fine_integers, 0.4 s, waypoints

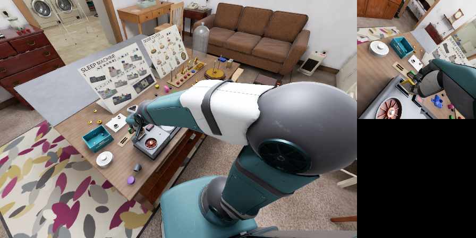R 405 252 128, 6 -7 -100, 74 67 0, 2, tips 15 38 124, 21 55 125, 4 55 125. Base. Head -13 51. Camera 14 156 652, 62 -14 -77, -23 -97 0
40534,25249,12762,12443,27896,-557,151,1537,3847,12419,2145,5526,12528,373,5471,12537,0,0,0,-2292,8827

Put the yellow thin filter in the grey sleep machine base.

40499,25280,11371,11837,27849,-579,0,1625,4842,12092,2083,4990,12347,404,5072,12365,-2,0,0,-2296,8826
